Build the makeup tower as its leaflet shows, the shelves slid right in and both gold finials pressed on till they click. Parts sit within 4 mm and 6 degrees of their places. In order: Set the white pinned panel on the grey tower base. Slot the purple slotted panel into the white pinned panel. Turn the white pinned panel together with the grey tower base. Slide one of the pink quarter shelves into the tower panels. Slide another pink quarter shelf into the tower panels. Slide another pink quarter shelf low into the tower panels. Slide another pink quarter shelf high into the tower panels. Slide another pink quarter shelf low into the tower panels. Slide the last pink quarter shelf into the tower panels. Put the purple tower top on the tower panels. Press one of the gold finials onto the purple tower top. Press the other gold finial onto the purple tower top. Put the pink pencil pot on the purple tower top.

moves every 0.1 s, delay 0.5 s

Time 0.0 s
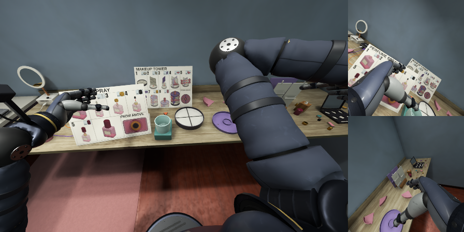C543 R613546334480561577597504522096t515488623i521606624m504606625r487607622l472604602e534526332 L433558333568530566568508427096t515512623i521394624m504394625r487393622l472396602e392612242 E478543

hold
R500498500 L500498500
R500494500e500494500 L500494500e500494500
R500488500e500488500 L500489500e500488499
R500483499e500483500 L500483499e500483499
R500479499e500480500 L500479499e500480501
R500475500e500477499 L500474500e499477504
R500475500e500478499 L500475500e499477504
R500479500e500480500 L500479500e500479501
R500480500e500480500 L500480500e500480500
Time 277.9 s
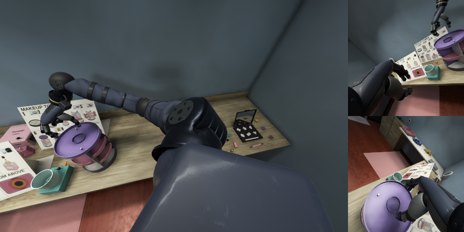C550 R378609323499600499420498440072t515503624i524590626m506591625r490540566l479539559e467596343 L374601216471590531562543434022t515471624i524435625m506435625r490459566l479461560e444613135 E427550

R516506523501514506500t500512500m500488500
R519507529502517508500t500511500i500489500m500488500
R520508531503518508500t500499500i500500499m500499500
R521508531503519508500t500505499i500497499m500497499r500500499l500500499
R522509531503520508500t500501500i500496500m500497500r500500501l501500500
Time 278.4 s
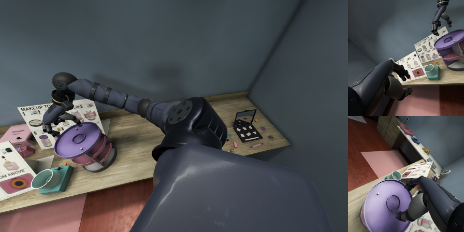C550 R381611328494600500414495448059t515510624i524584626m506584625r490540566l479539559e472598345 L374601216471590531562543434022t515471624i524435625m506435625r490459566l479461560e444614135 E427550

R523509532504520507500t500504500i500496500m500495500
R526508532504520506500t500503500i500496500r500500501l500500501
R529508533504520506500t500504500i500499500m500499500e539509497
R532509533504520505500t501511499i500495500m500495499r500500498l500501498e538510493
R534510533504521504500t500501500i500500501m500499500r499500500l501500500
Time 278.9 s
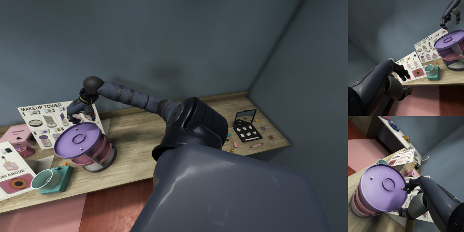C550 R391615343482598509404484478044t515517624i524577625m506576625r490540565l479539559e494604349 L374601216471590531562543434022t515471624i524435625m506435625r490459566l479461560e444614135 E427550

R536509533504521504500t500508499i500495500m500495499r500500498l500500499
R539509532503520504500t499496501i500501500m500502501r500500501l500500501
R540509532502520503500
R541510531502520502500i500502500
R542510529502520502500t500498500m500501500
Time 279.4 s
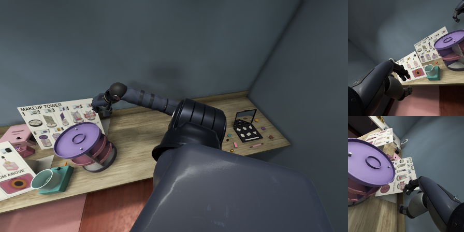C550 R407619362477595524405474514031t516525624i524572625m506571625r490540565l479539559e515608347 L374600216471590531562543434022t515471624i524435625m506435625r490459566l479461560e444613135 E427550

R543510528502520501500
R544509526502520501500
R545509524502519501500
R546509523502519500500
R547509521501519500500
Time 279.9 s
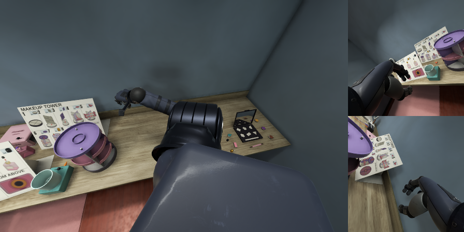C550 R429624380482592535418466546036t515521625i524572625m506572625r490540566l479539559e532614337 L374601216471590531562543434022t515471624i524435625m506435625r490459566l479461560e444613135 E427550

R547509520501518500500
R547509519501518500500
R548509517501519500500
R548509516500519500500
R549509515500518500500
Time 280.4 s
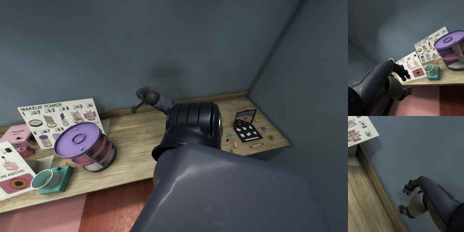C550 R455628394494590543441462571036t515521624i524572625m506572625r490540566l479539559e542619324 L374601216471590531562543434022t515471624i524435625m506435625r490459566l479461560e444613135 E427550

R549508513501518500500e505503484
R549508511500518500500e504503485
R550508510500519500500e502503487
R551508508500519500500
R551508506499519500500
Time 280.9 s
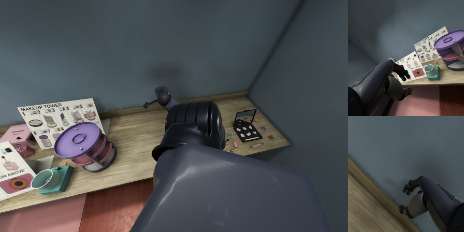C550 R482632403508590543468461586036t515521624i524572625m506572625r490540566l479539559e546622312 L374601216471590531562543434022t515471624i524435625m506435625r490459566l479461560e444613135 E427550

R550507504499518500500
R550507503499519500500
R551508502498519500500e500501497
R551508500497520500500e501499500
R551507498495520501500e499500503
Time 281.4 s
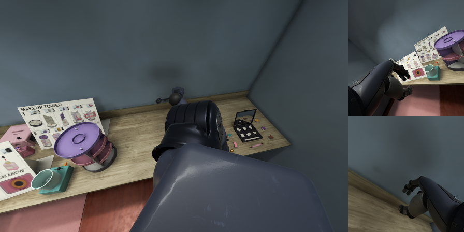C550 R510636408521590538501461592036t515521624i524572625m506572625r490540566l479539559e547624305 L374601216471590531562543434022t515471624i524435625m506435625r490459566l479461560e444613135 E427550

R549508495494520501500e498500506
R546508493493520501500e499499508
R544507491491520502500e499498511
R542507490490519503500e499497512
R540507488490519504500e500496513
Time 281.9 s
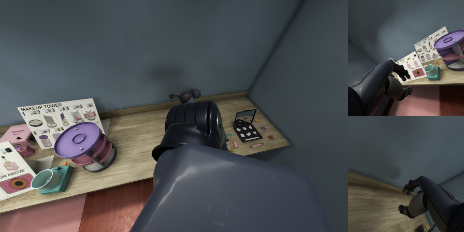C550 R539641408531592523534467588036t515521624i524572625m506572625r490540566l479539559e547625303 L374601216471590531562543434022t515471624i524435625m506435625r490459566l479461560e444613135 E427550

R539507487490519504500e501495513
R539508487491519504500e503494514
R539512487491518505500
R536517488492516506500
R522530493495510504500
